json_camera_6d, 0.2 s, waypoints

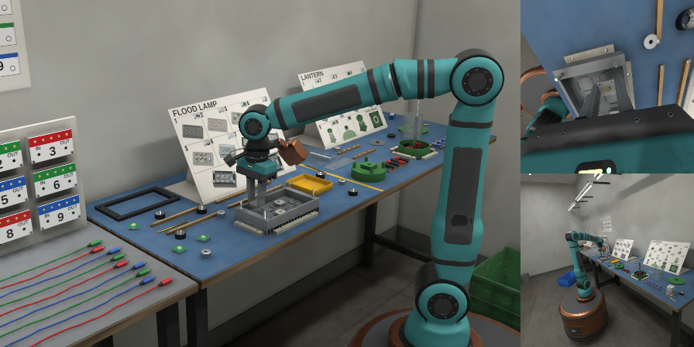R -11 74 1670, -1 93 36, -72 -25 65, 27. Base. Camera 730, 1 -93 -36
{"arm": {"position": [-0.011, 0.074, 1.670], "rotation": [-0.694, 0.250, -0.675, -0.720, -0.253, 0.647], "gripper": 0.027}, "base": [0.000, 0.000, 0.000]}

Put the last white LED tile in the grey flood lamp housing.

{"arm": {"position": [-0.011, 0.083, 1.674], "rotation": [-0.694, 0.253, -0.674, -0.720, -0.256, 0.646], "gripper": 0.000}, "base": [0.000, 0.000, 0.000]}
